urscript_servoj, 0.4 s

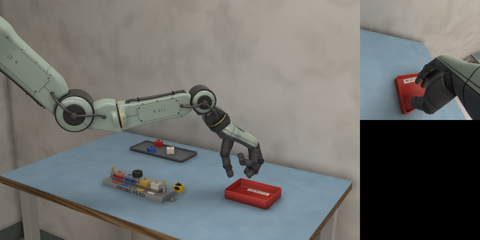R joints 65 37 63 0 -62 0, 412 -661 82, 0 0 -100, 43 -90 0, 35, tips 20 29 149, 31 83 150, 8 83 150, -13 48 80. Torso joints 681. Camera -851 -826 592, 93 26 -27, 27 -96 0
servoj([1.1338, 0.6383, 1.0991, 0.0074, -1.0881, -0.0067])
rq_move(177)
set_thumb([0.020, 0.029, 0.149])
set_index([0.031, 0.083, 0.150])
set_middle([0.008, 0.083, 0.150])
set_ring([-0.013, 0.048, 0.080])
set_torso([0.681])

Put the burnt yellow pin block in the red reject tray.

servoj([1.0252, 0.4236, 1.4650, -0.2047, -1.2761, 0.3212])
rq_move(163)
set_thumb([0.020, 0.026, 0.149])
set_index([0.031, 0.086, 0.150])
set_middle([0.008, 0.086, 0.150])
